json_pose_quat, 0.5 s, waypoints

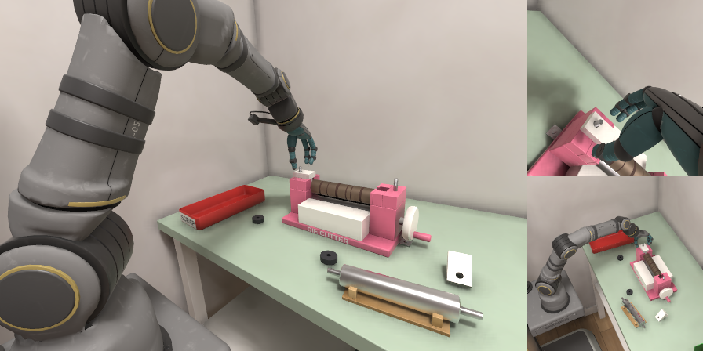R 571 17 157, 0 -1 -100, 99 -11 0, 47, tips 12 9 105, 17 69 105, 3 69 105. Base. Camera 21 -308 313, 74 62 -28, 62 -78 -8
{"arm": {"position": [0.571, 0.017, 0.157], "rotation": [0.004, 0.743, 0.669, -0.005], "gripper": 0.047, "thumb": [0.012, 0.009, 0.105], "index": [0.017, 0.069, 0.105], "middle": [0.003, 0.069, 0.105]}, "base": [0.000, 0.000, 0.000]}

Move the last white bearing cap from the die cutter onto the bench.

{"arm": {"position": [0.577, 0.010, 0.131], "rotation": [-0.004, 0.734, 0.680, -0.001], "thumb": [0.013, 0.009, 0.105]}}
